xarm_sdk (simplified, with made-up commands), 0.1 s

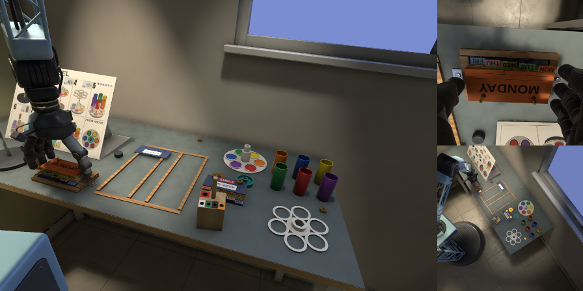R 618 201 853, 2 1 -100, 25 97 1, 137, tips 0 -81 176, 30 79 178, 0 79 178, -30 79 178. Camera 55 -239 1268, 88 -4 -48, 1 -100 9
arm.set_servo_cartesian([618.4, 201.2, 852.7, 179.3, 0.7, 165.7])
arm.set_gripper_position(763)
arm.move_thumb(0.0, -81.4, 176.1)
arm.move_index(30.3, 78.6, 178.2)
arm.move_middle(0.0, 78.7, 178.2)
arm.move_ring(-30.3, 78.9, 178.1)

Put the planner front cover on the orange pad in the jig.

arm.set_servo_cartesian([617.5, 201.0, 857.5, 179.3, 0.7, 165.7])
arm.set_gripper_position(765)
arm.move_thumb(0.0, -81.4, 176.2)
arm.move_index(30.3, 78.5, 178.2)
arm.move_middle(0.0, 78.9, 178.2)
arm.move_ring(-30.3, 78.6, 178.0)
